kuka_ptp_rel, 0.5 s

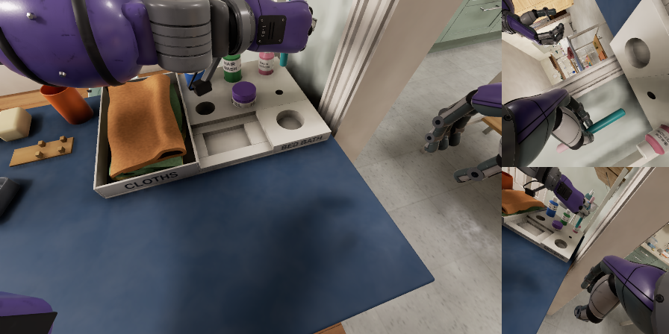R joints 113 87 -61 144 80 -71 39, 405 -228 122, 0 0 -100, 94 35 0, 34, tips 15 22 124, 21 71 126, 4 71 125, -12 72 122. L joints -50 136 82 117 9 -29 0, 626 2 178, 98 -10 -19, 11 99 3, 7, tips 15 -34 124, 23 -57 125, 6 -54 125, -10 -43 56. Torso joints 267. Base. Head 8 56. Camera 197 10 356, 55 8 -83, 14 -99 0

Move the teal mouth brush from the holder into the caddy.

R: PTP_REL {A1 0.19, A2 -0.01, A3 0.17, A4 0.03, A5 0.23, A6 -0.18, A7 0.01}
L: PTP_REL {A1 -5.52, A2 0.17, A3 -0.01, A4 -0.72, A5 -8.40, A6 0.13, A7 3.57}
L: GRIP(0.0)
SET_torso({t1 -1.1})
